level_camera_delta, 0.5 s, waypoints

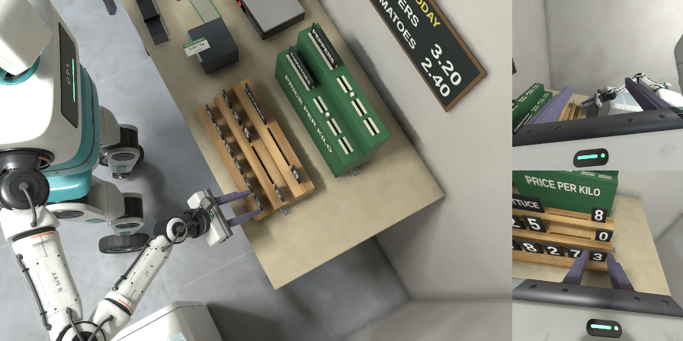R 4 1237 251, 70 61 37, 47 0 -88, 47. L -199 796 558, 42 20 -88, -81 -35 -47, 128. Base. Camera 1312, 1 96 27, 100 -2 0

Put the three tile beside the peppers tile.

R520516510500500500500 L500500500 B500500500
